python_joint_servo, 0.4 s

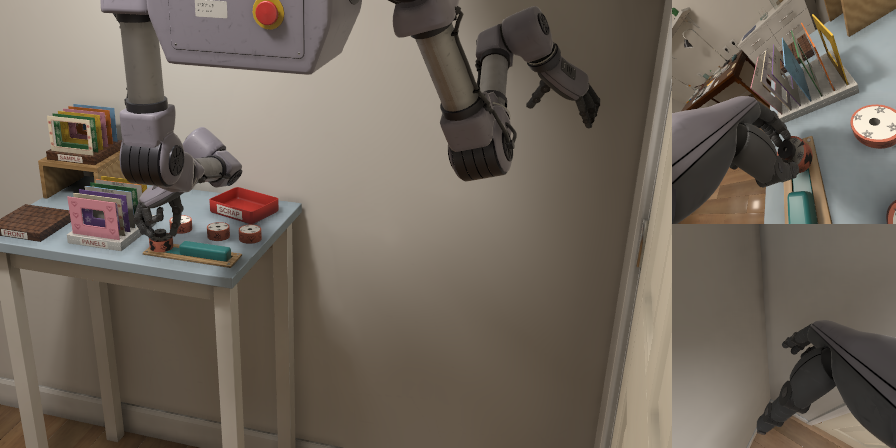R joints 13 19 106 -10 -91 91, 535 -443 341, 46 15 -88, 13 -99 -10, 96, tips 15 -12 123, 26 105 124, 5 106 125, -16 106 122, -40 102 103. L joints -7 -1 80 -36 -87 113, 309 371 50, -1 -1 -100, 30 -95 0, 34, tips 14 -22 124, 23 -73 126, 5 -70 125, -12 -41 59, -27 -39 54. Torso joints 781. Base. Camera -1211 -495 816, 88 27 -40, 29 -96 1
right.servo_j([0.235, 0.328, 1.854, -0.177, -1.593, 1.589])
right.gripper.move(0.096)
right.move_thumb(0.015, -0.012, 0.123)
right.move_index(0.026, 0.105, 0.124)
right.move_middle(0.005, 0.106, 0.125)
right.move_ring(-0.016, 0.106, 0.122)
right.move_little(-0.040, 0.102, 0.103)
left.servo_j([-0.119, -0.015, 1.401, -0.621, -1.523, 1.977])
left.gripper.move(0.034)
left.move_thumb(0.014, -0.022, 0.124)
left.move_index(0.023, -0.073, 0.126)
left.move_middle(0.005, -0.070, 0.125)
left.move_ring(-0.012, -0.041, 0.059)
left.move_little(-0.027, -0.039, 0.054)
torso.move(0.781)
base.move(0.000, 0.000, 0.000)

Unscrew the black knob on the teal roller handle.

right.servo_j([0.236, 0.328, 1.854, -0.177, -1.592, 1.589])
left.servo_j([-0.380, 0.066, 1.608, -0.581, -0.919, 1.248])
left.gripper.move(0.035)
left.move_thumb(0.015, -0.022, 0.124)
left.move_index(0.023, -0.072, 0.125)
left.move_middle(0.005, -0.071, 0.125)
left.move_ring(-0.012, -0.040, 0.065)
left.move_little(-0.027, -0.038, 0.058)
